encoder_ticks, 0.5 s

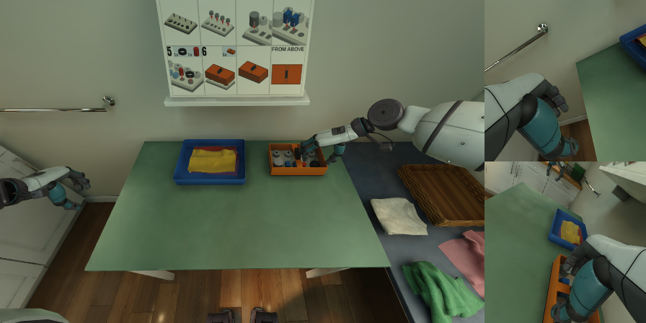R joints 95 71 -94 106 115 -48 -58, 602 -298 157, 2 6 -100, 22 97 6, 70, tips 22 13 154, 30 103 155, 6 103 154. L joints 38 111 -58 130 30 -32 85, 440 549 162, -1 -1 -100, -97 -26 1, 56, tips 22 -19 154, 30 -96 155, 6 -96 155. Torso joints 510. Base. Head 0 52. Camera 170 0 693, 61 0 -79, 0 -100 0
3126,2857,983,3258,3358,1507,1388,70,22,13,154,30,103,155,6,103,154,2478,3308,1390,3524,2389,1688,3015,56,22,-19,154,30,-96,155,6,-96,155,510,0,0,2048,2047,2640

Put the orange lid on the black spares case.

3109,2978,978,3379,3287,1587,1519,71,22,13,154,30,102,155,6,104,154,2477,3308,1391,3524,2390,1687,3015,56,22,-19,154,30,-96,155,6,-95,154,509,0,0,2048,2047,2640
